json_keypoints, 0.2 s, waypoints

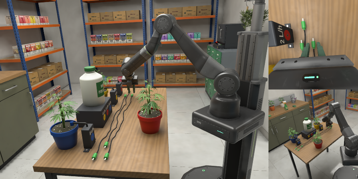R 260 -595 45, -23 -25 -94, -74 67 0, 25. Base. Camera 985 547 513, -52 -79 -32, -82 56 -5
{"arm": {"points": [287.7, -564.9, 157.3, 276.7, -610.4, 44.5, 243.4, -580.5, 44.6]}, "base": [0.0, 0.0, 0.000]}

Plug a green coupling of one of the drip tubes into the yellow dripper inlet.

{"arm": {"points": [286.9, -565.3, 138.1, 276.1, -610.5, 25.2, 242.9, -580.4, 25.2]}}
